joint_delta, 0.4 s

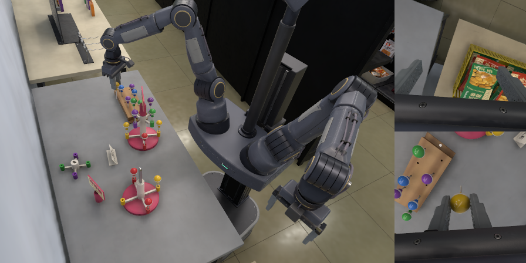R joints -2 16 -51 93 -1 63 18, 345 -506 241, -1 1 -100, 90 44 -1, 27. L joints -8 3 -23 82 -18 89 -16, 380 402 394, 0 0 -100, 0 100 0, 110. Torso joints 554. Base. Camera 857 428 1068, -54 -44 -72, -73 67 13

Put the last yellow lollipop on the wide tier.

R390554512468517532624494 L500499500500500500500500 B500500500
